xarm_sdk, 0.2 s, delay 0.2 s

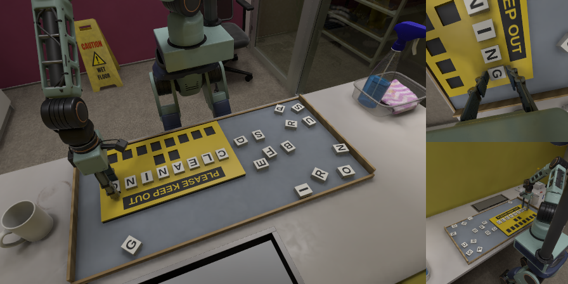R 441 -369 801, 0 0 -100, 100 1 0, 49. Base. Camera 904 -190 1400, -64 20 -74, 33 94 -4
arm.set_servo_cartesian([441.2, -368.9, 801.0, 179.8, 0.1, 90.5])
arm.set_gripper_position(302)
base.move(0.0, 0.0, 0.0)

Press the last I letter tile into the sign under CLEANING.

arm.set_servo_cartesian([446.2, -356.7, 830.3, 179.9, 0.2, 88.0])
base.move(-0.1, 0.0, 0.0)
